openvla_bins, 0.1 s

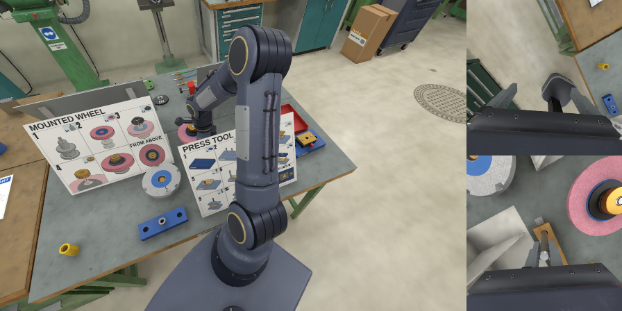R -107 -34 801, 0 58 81, -4 -81 58, 18. L -601 408 216, 0 58 82, 23 -79 56, 110. Base. Head -52 55. Camera 739, 0 -58 -82

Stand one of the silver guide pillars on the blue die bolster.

129 121 117 128 128 128 0 128 128 128 128 128 128 255 128 128 128 128 128
